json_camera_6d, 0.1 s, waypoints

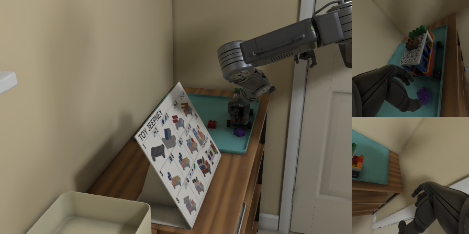R 531 -217 1902, 1 91 41, -58 -33 75, 40, tips 13 3 97, 13 75 98, 5 37 62, -8 34 55, -18 33 50. L 240 8 1720, 2 91 41, 56 33 -76, 41, tips 13 -13 105, 20 -66 105, 5 -66 105, -8 -33 56, -18 -33 50. Base. Camera 1570, -1 -91 -41
{"right": {"position": [0.531, -0.217, 1.902], "rotation": [-0.816, 0.248, -0.523, -0.578, -0.332, 0.745], "gripper": 0.040, "thumb": [0.013, 0.003, 0.097], "index": [0.013, 0.075, 0.098], "middle": [0.005, 0.037, 0.062], "ring": [-0.008, 0.034, 0.055], "little": [-0.018, 0.033, 0.050]}, "left": {"position": [0.240, 0.008, 1.720], "rotation": [0.825, -0.244, 0.510, 0.565, 0.331, -0.756], "gripper": 0.041, "thumb": [0.013, -0.013, 0.105], "index": [0.020, -0.066, 0.105], "middle": [0.005, -0.066, 0.105], "ring": [-0.008, -0.033, 0.056], "little": [-0.018, -0.033, 0.050]}, "base": [0.000, 0.000, 0.000]}

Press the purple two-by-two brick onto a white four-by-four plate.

{"right": {"position": [0.531, -0.217, 1.903], "rotation": [-0.816, 0.236, -0.527, -0.578, -0.333, 0.745], "gripper": 0.040, "thumb": [0.014, 0.003, 0.097], "index": [0.013, 0.075, 0.098], "middle": [0.005, 0.037, 0.062], "ring": [-0.008, 0.034, 0.056], "little": [-0.018, 0.033, 0.050]}, "left": {"position": [0.240, 0.039, 1.735], "rotation": [0.822, -0.237, 0.518, 0.569, 0.335, -0.751], "gripper": 0.041, "thumb": [0.013, -0.012, 0.105], "index": [0.021, -0.066, 0.105], "middle": [0.006, -0.065, 0.105], "ring": [-0.009, -0.033, 0.055], "little": [-0.017, -0.033, 0.050]}, "base": [0.000, 0.000, -0.001]}
